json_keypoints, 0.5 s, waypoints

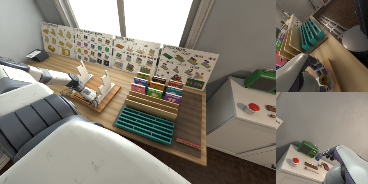R 501 -405 378, 53 0 -85, 85 0 53, 96, tips 15 -12 123, 21 106 124, 4 106 125, -13 107 122, -28 104 102. L 262 560 51, 1 -1 -100, -25 97 -1, 25, tips 17 -26 124, 24 -67 125, 6 -66 124, -10 -40 61, -21 -40 55. Base. Head 37 52. Camera 109 45 750, 49 36 -79, 60 -80 0
{"right": {"points": [437.1, -404.6, 479.5, 451.7, -404.9, 347.0, 550.0, -404.7, 408.6], "thumb": [15.0, -12.1, 123.0], "index": [21.1, 105.7, 124.2], "middle": [4.0, 106.4, 125.3], "ring": [-12.5, 106.8, 121.6], "little": [-28.1, 104.4, 102.2]}, "left": {"points": [261.3, 561.0, 170.6, 256.2, 582.3, 50.5, 267.7, 538.4, 50.8], "thumb": [16.8, -25.9, 124.2], "index": [23.5, -66.7, 125.0], "middle": [5.6, -65.9, 124.4], "ring": [-9.5, -39.6, 60.6], "little": [-21.3, -39.5, 55.0]}, "base": [0.0, 0.0, 0.000], "head": [0.638, 0.914]}

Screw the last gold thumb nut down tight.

{"right": {"points": [437.9, -404.4, 479.0, 452.2, -405.1, 346.5, 550.6, -404.6, 407.9], "thumb": [14.9, -12.0, 123.1], "index": [21.1, 105.6, 124.2], "middle": [3.9, 106.3, 125.3], "ring": [-12.6, 106.7, 121.6]}, "left": {"points": [261.2, 561.9, 171.3, 244.6, 573.6, 51.1, 279.7, 549.0, 51.5], "thumb": [15.7, -28.4, 123.1], "index": [23.8, -66.0, 124.8], "middle": [6.6, -65.9, 124.4], "ring": [-9.5, -40.6, 65.6], "little": [-21.3, -38.5, 59.0]}, "base": [-0.1, 0.1, 0.000]}
